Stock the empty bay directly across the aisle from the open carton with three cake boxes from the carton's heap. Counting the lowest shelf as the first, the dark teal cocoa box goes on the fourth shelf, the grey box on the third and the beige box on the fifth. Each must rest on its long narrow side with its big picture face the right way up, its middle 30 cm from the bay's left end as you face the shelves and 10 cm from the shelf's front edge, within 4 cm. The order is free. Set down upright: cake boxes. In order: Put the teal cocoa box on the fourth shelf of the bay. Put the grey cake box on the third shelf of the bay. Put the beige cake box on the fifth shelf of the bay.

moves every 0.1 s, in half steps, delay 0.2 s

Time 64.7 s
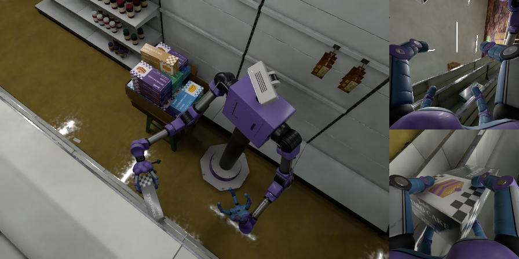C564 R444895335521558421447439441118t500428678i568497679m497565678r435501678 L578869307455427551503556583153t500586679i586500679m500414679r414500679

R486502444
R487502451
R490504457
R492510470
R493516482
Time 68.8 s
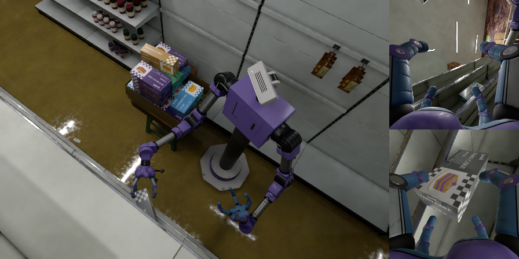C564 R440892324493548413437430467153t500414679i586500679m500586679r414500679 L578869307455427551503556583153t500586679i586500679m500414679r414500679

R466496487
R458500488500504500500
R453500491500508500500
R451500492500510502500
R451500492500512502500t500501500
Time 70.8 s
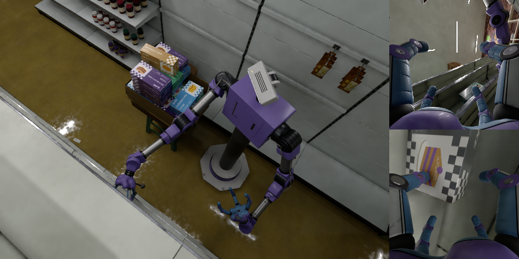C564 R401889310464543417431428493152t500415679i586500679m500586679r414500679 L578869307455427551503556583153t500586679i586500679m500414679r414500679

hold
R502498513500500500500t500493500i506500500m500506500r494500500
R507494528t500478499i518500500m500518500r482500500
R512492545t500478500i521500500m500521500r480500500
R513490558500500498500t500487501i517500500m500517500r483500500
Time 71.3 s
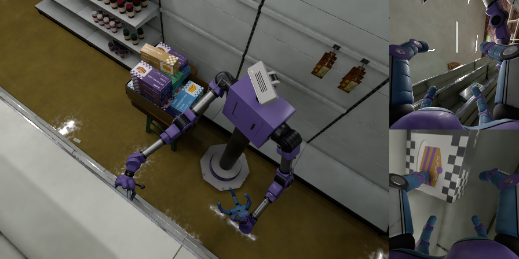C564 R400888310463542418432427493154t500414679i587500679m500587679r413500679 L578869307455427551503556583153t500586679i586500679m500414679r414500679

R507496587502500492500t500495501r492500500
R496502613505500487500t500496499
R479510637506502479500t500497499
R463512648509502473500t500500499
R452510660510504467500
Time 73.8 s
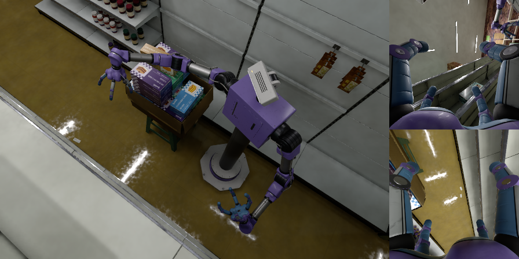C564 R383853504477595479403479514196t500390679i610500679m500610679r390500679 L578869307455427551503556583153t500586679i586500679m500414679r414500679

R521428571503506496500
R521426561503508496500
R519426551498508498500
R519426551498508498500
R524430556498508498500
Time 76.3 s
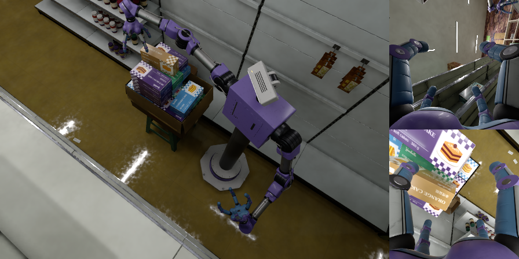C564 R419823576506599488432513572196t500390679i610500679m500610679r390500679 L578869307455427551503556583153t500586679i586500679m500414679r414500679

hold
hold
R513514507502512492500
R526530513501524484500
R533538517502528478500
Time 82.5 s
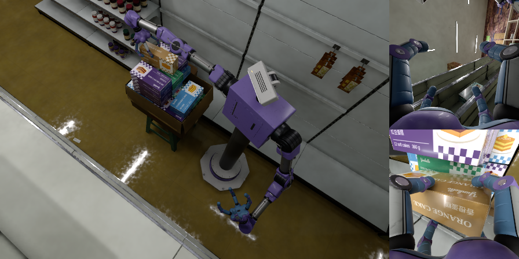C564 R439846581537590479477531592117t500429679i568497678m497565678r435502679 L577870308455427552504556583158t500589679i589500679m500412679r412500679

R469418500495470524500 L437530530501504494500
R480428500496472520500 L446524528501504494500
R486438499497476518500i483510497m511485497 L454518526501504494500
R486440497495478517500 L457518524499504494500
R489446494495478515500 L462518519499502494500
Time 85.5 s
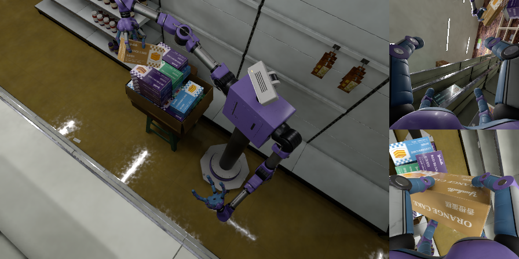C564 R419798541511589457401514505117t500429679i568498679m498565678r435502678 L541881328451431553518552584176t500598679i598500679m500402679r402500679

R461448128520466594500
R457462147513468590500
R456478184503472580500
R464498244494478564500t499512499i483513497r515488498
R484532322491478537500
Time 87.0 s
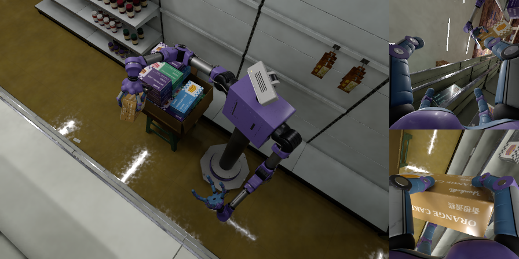C564 R422826451483593466423466445118t500428678i568498679m497565679r435501678 L540881328451431553518552584176t500598679i598500679m500402679r402500679

R569534438507440518500
R534516470502468509500
R509502494
hold
hold
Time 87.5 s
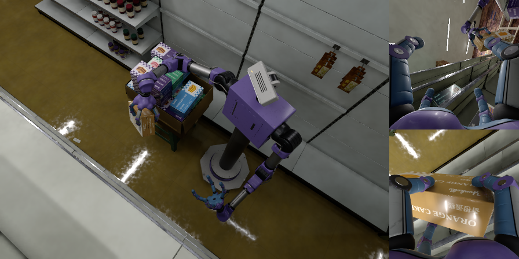C564 R440836432486592464468462413118t500428679i568498679m497565679r435501678 L540881328451430553518551584176t500598679i598500679m500402679r402500679

R516508491503486507500
R531518476504470513500
R543524466505460515500
R548526464505454515500
R552530465503450517500
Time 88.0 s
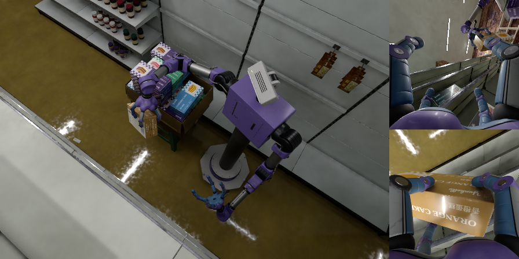C564 R443838429486592464480461410118t500428679i568498679m497565679r435501678 L540881328451431553518552584176t500598679i598500679m500402679r402500679

R554536466501446516500
R553538470501446516500
R550540471501446516500
R548540473499446514500
R546542474497446514500
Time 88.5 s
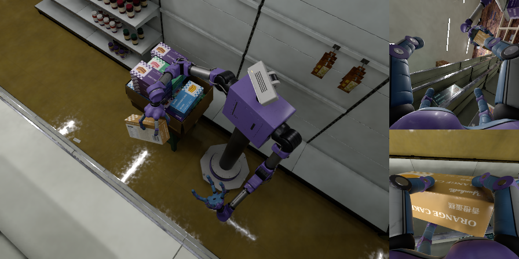C564 R457848420490591460529464411118t500428679i568498679m497565679r435501678 L540881328451431553518552584176t500598679i598500679m500402679r402500679

R545542476495446515500
R545540478493446515500
R541538479491446515500
R536538481489448516500
R532534480489448516500
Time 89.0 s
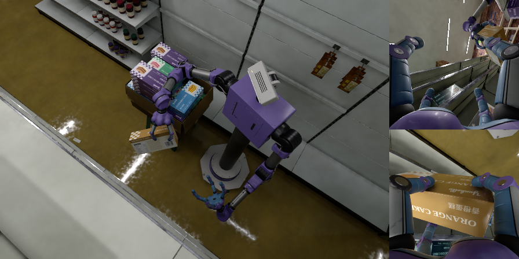C564 R470860413500589455573469439118t500428679i568498679m498565679r435501678 L540881328451431553518552584176t500598679i598500679m500402679r402500679

R527528477486448518500
R519522475482450517500
R513516476480450519500
R504506468480452519500
R497498463478452520500
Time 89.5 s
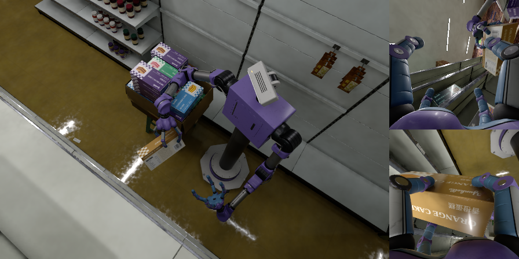C564 R478868407511585448595477481118t500428679i568498679m498565679r435501678 L540881328451431553518552584176t500598679i598500679m500402679r402500679

R494486456474452519500
R495478450472454519500
R501472443470456517500
R508468440468456516500
R516468438465456513500
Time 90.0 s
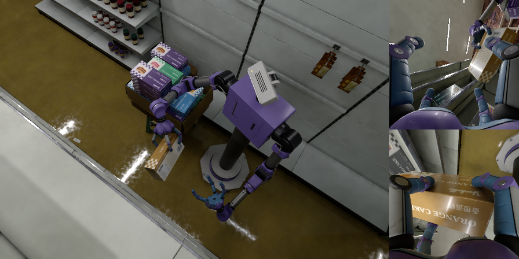C564 R479867396525575439594496533118t500428679i568498679m498565679r435501678 L540881328451430553518552584176t500598679i598500679m500402679r402500679

R525470436465456513500
R535476436463458513500
R543480437461460513500
R550488443461464511500
R554496445461466511500
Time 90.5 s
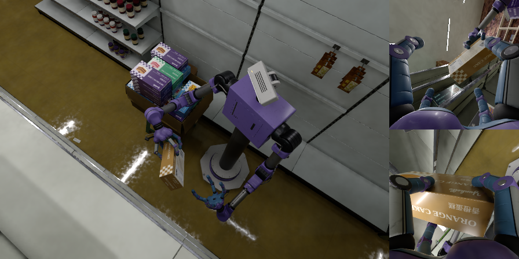C564 R485859379544559432572523566118t500428679i568498679m498565679r435501678 L540881328451430553518551584176t500598679i598500679m500402679r402500679

R556506452464470509500
R555516460464476507500
R553522468466482506500
R550524475470486506500
R545526480475490505500
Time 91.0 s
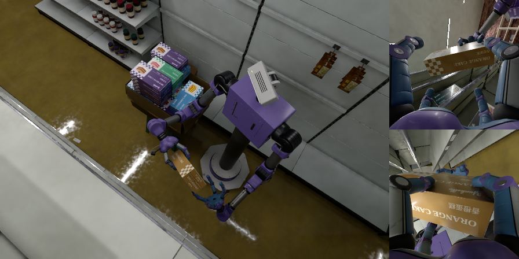C564 R498858366559543431548550572118t500429679i568498679m498565679r435502678 L540881328451430553518551584176t500598679i598500679m500402679r402500679

R538524485479494504500
R522514492
R508502500496498499500
hold
hold
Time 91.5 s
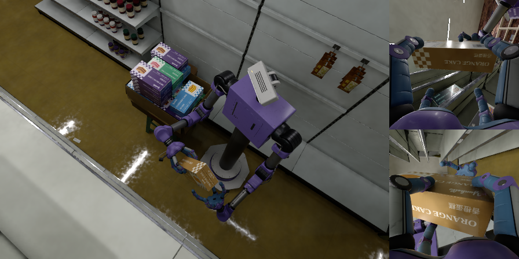C564 R510865360564530429537568563118t500429679i568498679m498566679r435502678 L540881328451431553518552584176t500598679i598500679m500402679r402500679

L493482507497502495500
L485462513492502490500
R500500500498500498500 L480450519490502490500
L478448520490502490500
L475450526491500492500
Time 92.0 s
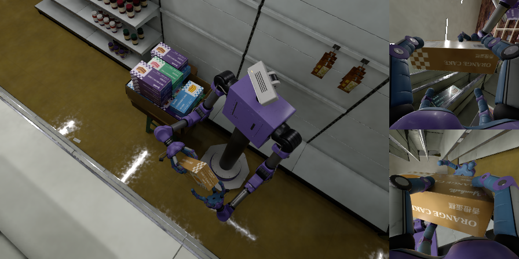C564 R511865360564530430537568563118t500429679i568498679m498566679r435502678 L539877330450434555520553582176t500598679i598500679m500402679r402500679

R500498500 L472454529495500495500
L472462529
L474470528
L479478524
L484482519
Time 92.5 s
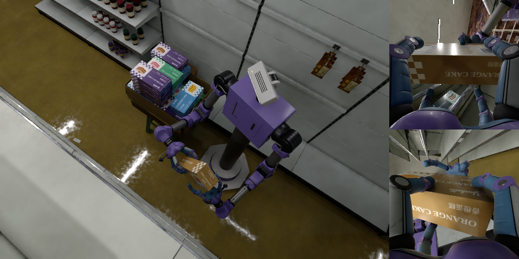C564 R510865360564530430537568563118t500429679i568498679m498566679r435502678 L531865337446441560524557578176t500598679i598500679m500402679r402500679

R500498500 L492488511
hold
hold
Lt500492500i495500500m500506500r506500500
Lt500486500i489500500m500512500r512500500
Li489500500m500512500r512500500
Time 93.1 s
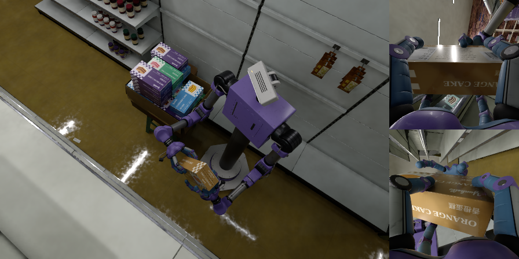C564 R511865360564530430537568563118t500429679i568498679m498566679r435502678 L528861341446441560524557579176t500598679i598500679m500402679r402500679

Li489500500m500512500r512500500
Lt500498500i488500500m500512500r512500500
Lt500497500i488500500m500512500r512500500
Lt500495500i488500500m500512500r512500500
Lt500492500i488500500m500512500r511500500
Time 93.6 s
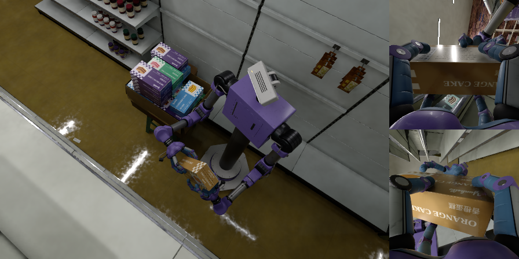C564 R511865360564530430537568563118t500429679i568498679m498566679r435502678 L528861341446440560524557579143t500584679i580500679m500421679r421500679

Lt500491500i495500500m500505500r505500500
Lt500491500i501500500m500501500r499500500
Rt499511499m513483497r516487497 Lt500491500m501499500
Lt500499500i494499500m501506500r506500500
Lt500495499i486499498m500515498r515501498
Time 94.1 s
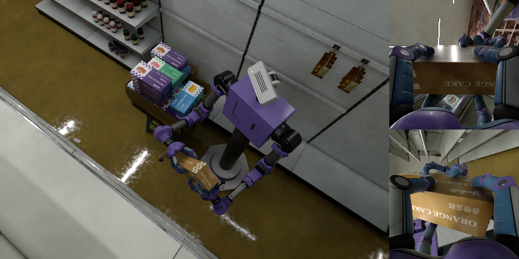C564 R511865360564530430537568563118t500429679i568498679m498566679r435502678 L528861341446440560524557579123t500573679i573501679m499430679r429500679

Lt500490498i478500497m500523496r523501496
Lt500488498i479499497
Li481497498m503517498r517503498
Li483495498m505515498r516505498
Li483494498r516506498
hold
Lm506516498r516507498
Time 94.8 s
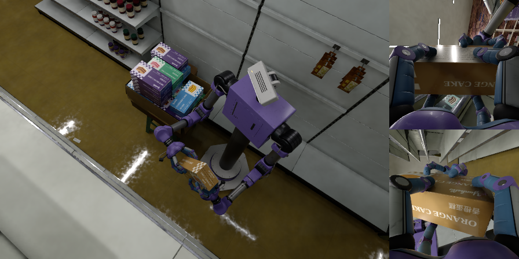C564 R511865360564530430537568563117t500429679i568499679m498566679r435502678 L528861341446440560524557579114t500570678i568503678m497436678r435497678

hold
R500500500500500500500t499508499i487504498m504487498r512496498 Li483493498m507516497r516508497
Rt500503500i495503500m503496500r504497500
Rt500499500i501500500m500501500r499500500 L500500500i483492498r516509497
Rt500496500i503500500m501503500r497499500
Rt500494500i505501500m501504500r495498500 Lm508515497r516510497
Rt500483500i518502500m502519500r479497500
Ri516502500m503522500r477497500 Li483491498m510515497r517511497
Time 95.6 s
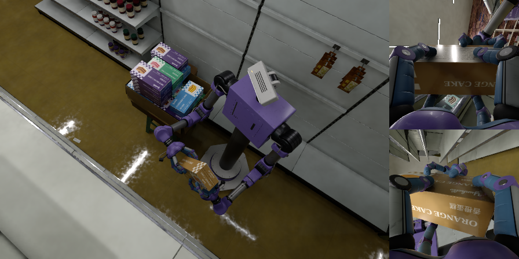C564 R511865360564530430537568563123t500426679i571498679m497569679r433503678 L528861341446440560524557579115t500571678i568503678m497436678r435498678

Rt500493500i511501500m502514500r486498500 L500498500500500500500
R500500500i503500500m501503500r497499500
Rm500498500 Li483490497m511515497r517512497
R497500504t500501500
R485504515
R471510531
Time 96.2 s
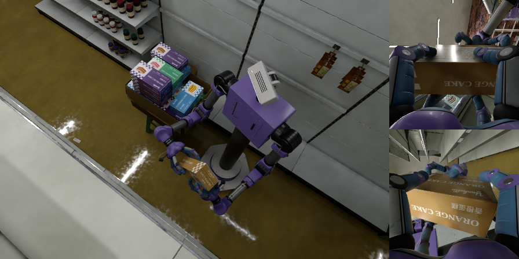C564 R511865360564530430537568563154t500414679i586500679m500587679r413500679 L528861341446441560524557578115t500571678i568503679m496437678r434498678

R459514545 Li483489498m513515497
R453516552
R453516552
R458514547
R474508528 Li483488497m514515497r516512497
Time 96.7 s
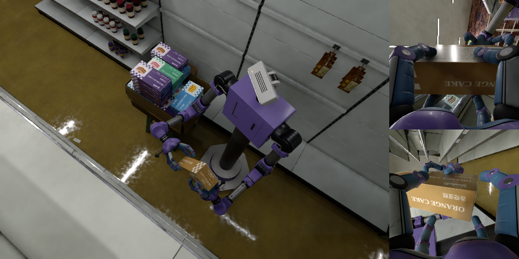C564 R502867369564530430537568563153t500414679i586500679m500587679r414500679 L528861341446441560525557578115t500571678i568503679m497437678r434499678

hold
hold
hold
R500502500498500498500t500493500i507500500m500506500r493500500 L500498502497496504500
R502504500t500488500i511500500m500511500r489500500 L500498502492492509500i483487497
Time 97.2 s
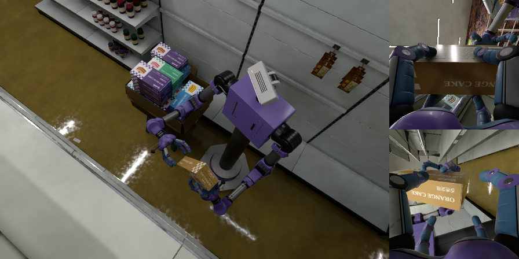C564 R496869375564530430537568563153t500414679i586500679m500587679r414500679 L528861341446441560524557578115t500571678i568503679m497437678r434499678

R502506500495500495500 L500498500487486516500
R502508500491500492500 L500498500481478523500
R502512500490502490500 L500498500473470531500
R502516500486502487500 L500498502466464538500
R502518498485502485500 L500498500461456545500
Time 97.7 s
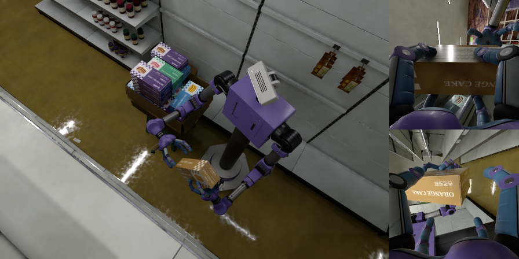C564 R497870375565525429540569560175t500402679i597500679m500597679r403500679 L528861341446441560509567574115t500571678i568503679m497437678r434499678

R504520499483504482500r499500500 L500498500457452551500
R504520501481504482500 L500498500453448554500
R504522501481504482500 L498498502450444556500
R504524499481504480500 L500498502450444557500
R504522499480504480500 L502498500450446557500
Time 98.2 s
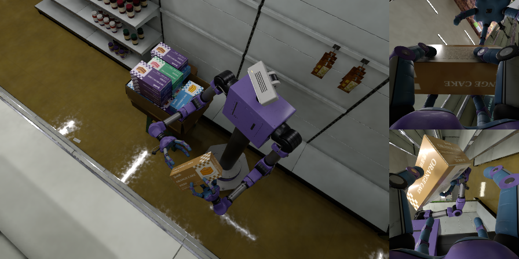C564 R498874375566505425551571549176t500402679i597500679m500597679r402500679 L528861341446441560452580536115t500571678i568503679m497437678r435499678

R504522499479504482500 L500498500450446556500
R506522499481502482500 L498498500450444556500
R506522499481502482500 L500498502450444556500
R505522497481504482500 L500498500450444557500
R505522497481504480500 L500498500450446557500
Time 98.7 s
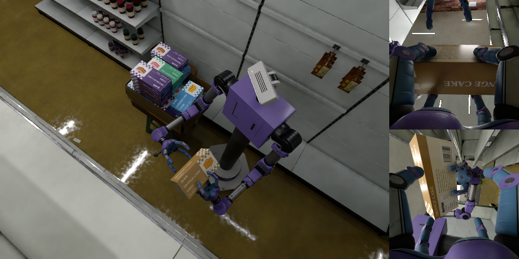C564 R499880375562479424565568534176t500402679i597500679m500597679r402500679 L528861341446441560416543467115t500571678i569503678m497437678r435498678

R506520499481502480500 L500498500451448554500
R506520499483502484500 L500500502456450550500
R504518499484502487500 L500500502461454545500
R503514496486502487500 L500498500466462540500
R503512496490502488500 L500496500471470533500
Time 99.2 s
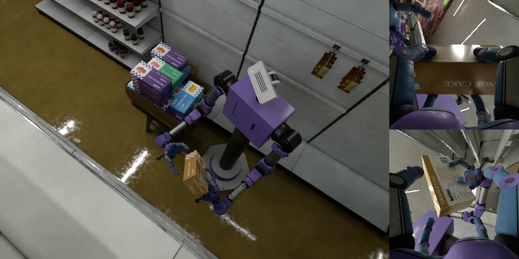C564 R500884375554456429576561520176t500402679i597500679m500597679r402500679 L528861341446441560440477423115t500571678i569503678m497436678r435498678

R504510499491500492500 L500498500477476524500
R502506500495500495500 L500498502487484516500
R500502500496500497500 L500498500492490511500
R500502500
hold
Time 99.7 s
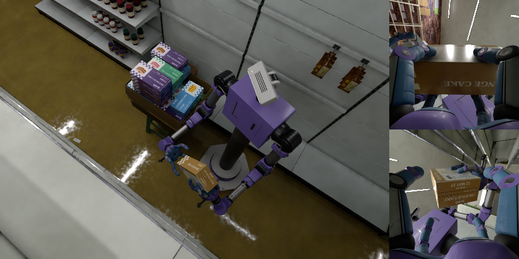C564 R500887374549444433582556514176t500402679i597500679m500597679r402500679 L528861341446441560473445421115t500571678i569503678m497436678r435498678

hold
hold
hold
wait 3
R511490484
R521478467498500500500
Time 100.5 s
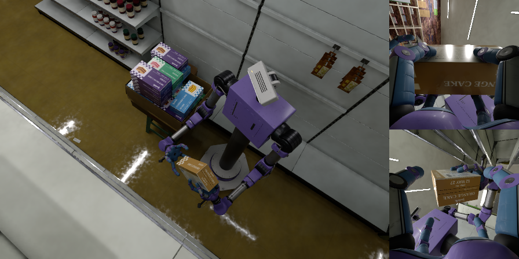C564 R500887374549444433582555513176t500402679i597500679m500597679r402500679 L528861341446441560475443422115t500571678i569503678m497436678r435498678

R528468459496500499500
R529466457
R528468459
R525470464
R521476474
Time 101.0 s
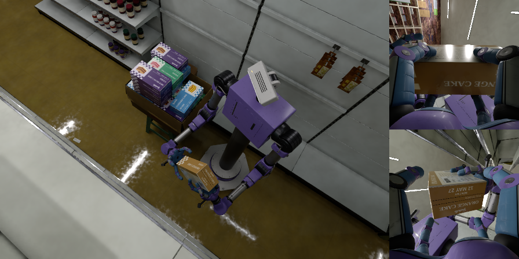C564 R507880365549442434582555513176t500402679i597500679m500597679r402500679 L528861341446441560475443422115t500571678i569503678m497436678r435498678

R516482481
R508490489
R503496496
hold
Rt500507500i495500500m500495500r505500500
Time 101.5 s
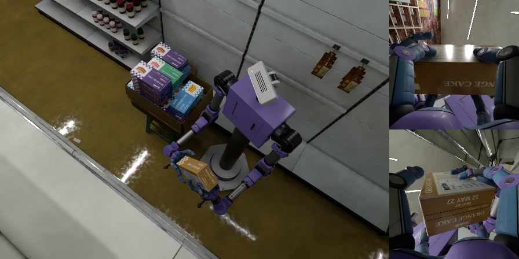C564 R511875360549442434582555512176t500402679i597500679m500597679r402500679 L528861341446441560475443422115t500571678i569503678m497436678r435498678

Rt500513500i489500500m500489500r511500500
Ri489500500m500489500r511500500
Rt500507500i489500500m500489500r511500500
Rt500504500i489500500m500489500r511500500
Rt500504500i489500500m500489500r511500500
Rt500506500i489500500m500489500r512500500 Lt499489499i482486497
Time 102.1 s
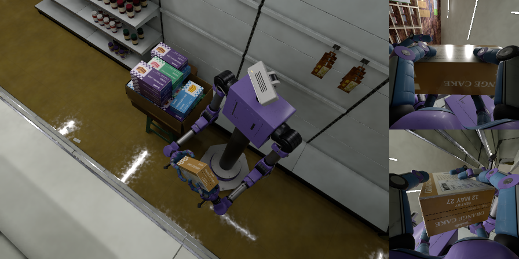C564 R511875360549442434582555512152t500415679i585500679m500585679r414500679 L528861341446441560475443422115t500571678i569503678m497436678r435498678

Rt500508500i488500500m500488500r512500500
Rt500508500i495500500m500495500r510500500
Rt500508500i501500500m500500499r500500499
Rt500509500i501501500m500501500r498500500 L500498502
Rt500504500
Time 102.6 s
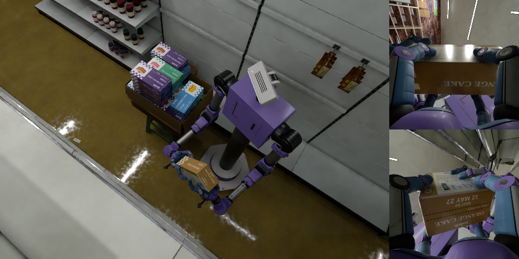C564 R511875360549442434582555512126t500425679i572499679m500571679r430501679 L528861341446441560476443422115t500571678i569503679m497436678r435498678

Ri492501500m500491500r510499500
Rt500506499i484500498m501482498r519499498
Rt500512499i478500497m501476497r525499496
Ri480502497m502480497
Rt500512498i482504497m503483497r518496497
Ri483505497m504484497r517494497
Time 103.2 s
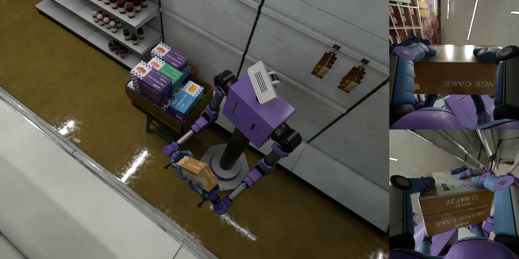C564 R511875360549442434582555513118t500430679i568498679m498567679r434503679 L528861341446441560475443422115t500571678i569503679m498436678r435498678

Ri484506497m505484497r517493497
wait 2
Rt500511499i484507498m506483497r518492497 Lt499495500i491496499m504508499r508504499
Lt500501500i499500500m500501500r500500501
Ri484508497m507483497r518490497 Lt500502500i502500500m500498500r498500500
Lt500504500i504499500m501496500r496501500
L500498500t500510500i510498500m502485500r487502500
Ri483509498m508483497r517488497 Lt500518500i518497500m503476500r477503500
Lt500515500i515498500m502482500r484502500
Ri483510498r517487497 Lt500504500i507499500m501492500
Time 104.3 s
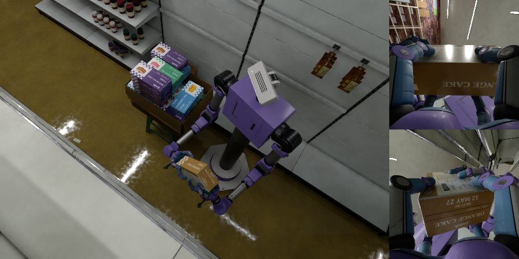C564 R511876360549443434582556513116t500431679i567497678m497566679r434504678 L528861341446441560475443422126t500576679i574503679m498430679r430498679

Lt500497500i500499500
Lm500501500
Ri483511497m509483497r517486496 L505508493r501500500
R500498498498500498500 L518520481
L529532467
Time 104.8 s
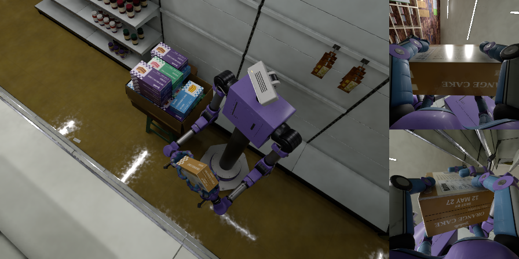C564 R511876360549443434582556513116t500430679i567498678m497566679r434503678 L528861341446441560476443422153t500586679i586500679m500413679r414500679

Ri483512497m510483497 L536542460
L537544456
L537542458
Ri483513497m511483497 L527530469
L513514486
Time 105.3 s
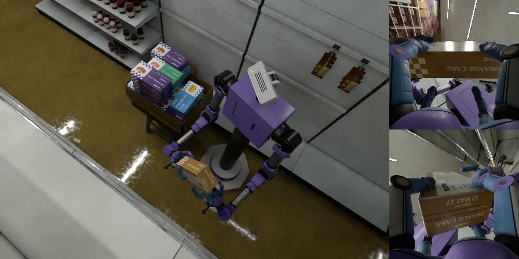C564 R511876359549443434582555513116t500430679i567498678m497566679r434503678 L536871331446441560476443422153t500586679i586500679m500414679r414500679

hold
Rm512483497
hold
hold
L500500500
Rm513483497 L500502500
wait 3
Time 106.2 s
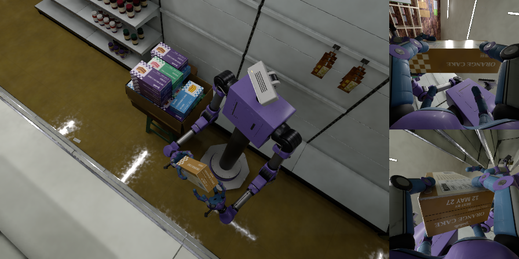C564 R511876359549443434582555513117t500431679i567498678m497566679r434503678 L539874328446441560476443422153t500586679i586500679m500414679r414500679

R484474497501498504500 L512494482498500500500
R469450492502494509500 L526488460496498501500
R456430485506492511500 L535484446494498501500
R450418484508492512500 L540480441494498501500
R444402483509492514500 L543478435494498501500
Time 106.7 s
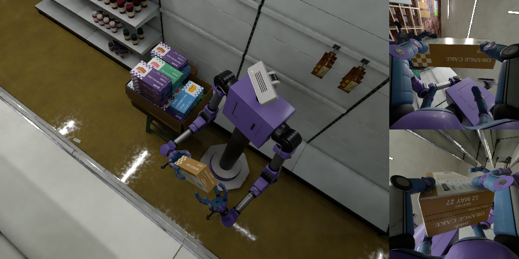C564 R506869358553447434579559517117t500431679i568498678m498566679r434503678 L543872323446442561476441423153t500586679i586500679m500414679r414500679

R440392482511494516500 L544478433494496501500
R438386484513496519500 L542478439494496501500
R438384486515496517500 L539480446496496499500
R440382486515500515500 L532482453496496499500
R441380488515502515500 L526486462
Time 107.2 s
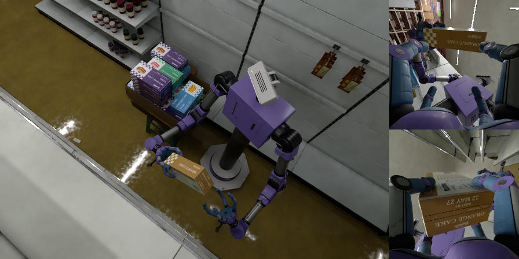C564 R491842354565465432567568529117t500431679i568498678m498566679r434503678 L554866306444446563478436426153t500586679i586500679m500414679r414500679

R444380493514504513500 L514492478
R445380497514504511500 L505498495500500500500
R449380502514506511500
R450378505512506511500
R452378507511506508500 L500500500
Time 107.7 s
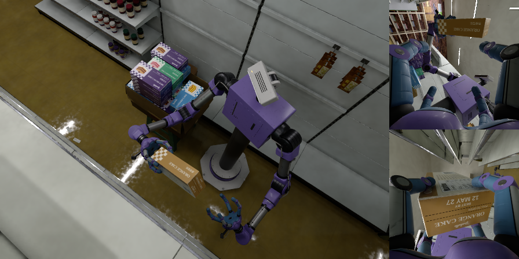C564 R475811352568487428557571540117t500431679i568498678m498566679r434503678 L559864299443448563479435427153t500586679i586500679m500414679r414500679

R453376509513508507500
R453376509513512507500
R454378505513516509500
R451384499515522509500
R449392490517526509500
